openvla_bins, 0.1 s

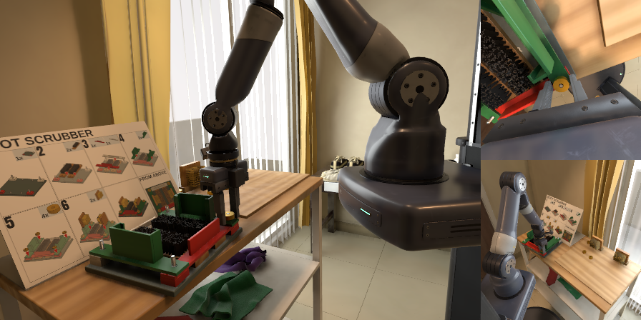R -28 128 684, 7 98 20, 64 -20 75, 36. Base. Camera 314, -6 -98 -20

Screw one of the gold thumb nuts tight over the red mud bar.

128 128 128 128 128 128 83 128 128 128
